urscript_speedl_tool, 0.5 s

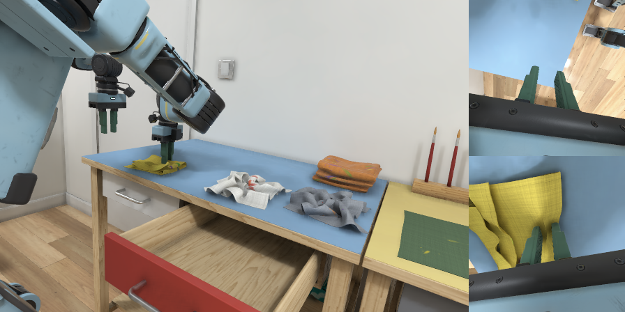R -212 261 950, 0 100 0, 41 0 91, 16. L -415 174 956, 1 100 1, -50 1 -87, 26. Base. Camera 1058, 2 23 97, 100 -9 0

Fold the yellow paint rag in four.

speedl(in_tool([-0.001, -0.009, 0.002, 0.00, -0.01, -0.01]), a=5) # right
rq_move(240) # right
speedl(in_tool([0.000, 0.000, 0.000, 0.00, 0.00, 0.00]), a=5) # left
rq_move(195) # left
set_base([0.000, 0.000, 0.000])
